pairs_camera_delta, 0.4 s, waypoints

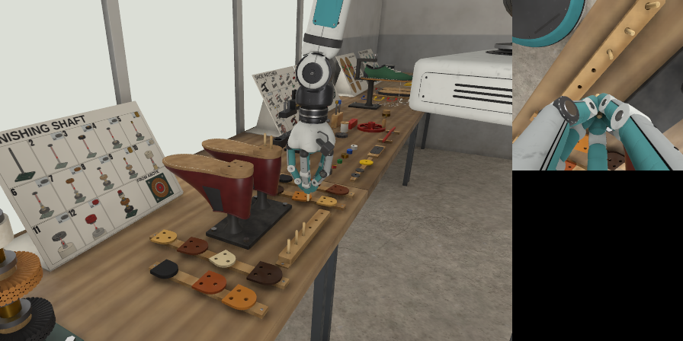R 121 32 825, 0 93 37, -71 -26 66, 3, tips 0 -8 148, 9 -3 151, 6 9 147, -6 7 149, -8 -2 149. Camera 464, -1 -93 -37

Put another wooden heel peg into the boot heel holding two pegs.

position x=-16 y=-98 z=-27 rotation rx=+0.0 ry=+0.0 rz=-0.1 grip=-3 thumb thumb_x=+0 thumb_y=+4 thumb_z=-3 index index_x=-9 index_y=+2 index_z=-4 middle middle_x=-3 middle_y=-4 middle_z=-2 ring ring_x=+4 ring_y=-6 ring_z=-4 little little_x=+6 little_y=+1 little_z=-3
